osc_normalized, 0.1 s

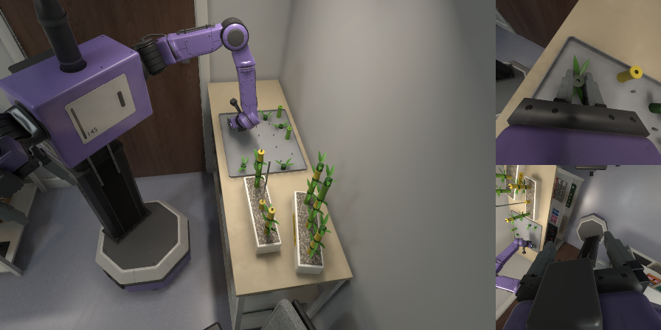R 401 -292 526, 14 26 -96, -17 -94 -28, 94. L 222 516 24, -64 30 -71, 43 90 0, 22. Base. Camera 856 -340 1014, -33 54 -77, 81 59 6

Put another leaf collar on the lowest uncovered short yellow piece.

[0.000, 0.000, 0.000, 0.000, 0.000, 0.000, -1.00, 0.001, 0.001, 0.019, 0.000, 0.000, 0.000, 0.66, 0.000, 0.000, 0.000]
